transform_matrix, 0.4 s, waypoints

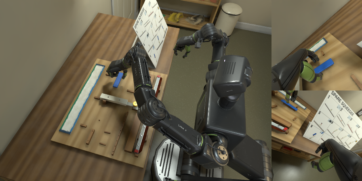R 255 -348 90, 0 1 -100, 98 -21 0, 18, tips 15 24 124, 16 70 125, 6 43 74, -10 40 66, -21 39 60. L 555 -100 73, -1 1 -100, -100 1 1, 43, tips 15 -17 124, 24 -75 125, 7 -76 125, -10 -40 66, -21 -39 59. Base. Camera 289 621 945, 13 -59 -79, -96 -27 4
right matrix: 0.207 0.978 -0.001 0.255 0.978 -0.207 0.010 -0.348 0.010 -0.003 -1.000 0.090; gripper: 0.018; thumb: 0.015 0.024 0.124; index: 0.016 0.070 0.125; middle: 0.006 0.043 0.074; ring: -0.010 0.040 0.066; little: -0.021 0.039 0.060
left matrix: -0.015 -1.000 -0.010 0.555 -1.000 0.015 0.007 -0.100 -0.007 0.010 -1.000 0.073; gripper: 0.043; thumb: 0.015 -0.017 0.124; index: 0.024 -0.075 0.125; middle: 0.007 -0.076 0.125; ring: -0.010 -0.040 0.066; little: -0.021 -0.039 0.059
base: 0.000 0.000 0.000

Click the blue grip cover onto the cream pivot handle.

right gripper: 0.017; index: 0.015 0.070 0.125; middle: 0.007 0.043 0.074; little: -0.022 0.039 0.059
left matrix: -0.014 -1.000 -0.003 0.557 -1.000 0.014 0.005 -0.101 -0.005 0.003 -1.000 0.060; gripper: 0.026; thumb: 0.015 -0.027 0.123; index: 0.024 -0.069 0.125; middle: 0.006 -0.069 0.124; ring: -0.010 -0.040 0.065
